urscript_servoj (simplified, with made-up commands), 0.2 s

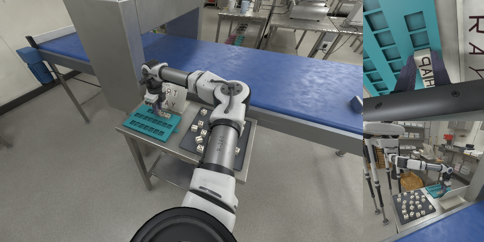R joints 25 100 -100 78 -78 82 -14, 827 140 39, 0 1 -100, 91 -41 0, 25. Torso joints 606. Base. Head 2 46. Camera 251 3 559, 70 2 -72, 3 -100 0
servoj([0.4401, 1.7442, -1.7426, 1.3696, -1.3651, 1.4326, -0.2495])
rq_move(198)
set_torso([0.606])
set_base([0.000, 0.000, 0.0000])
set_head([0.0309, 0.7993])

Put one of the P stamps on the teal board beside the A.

servoj([0.4385, 1.7357, -1.7492, 1.3687, -1.3731, 1.4233, -0.2496])
rq_move(255)
set_base([0.000, 0.000, 0.0001])
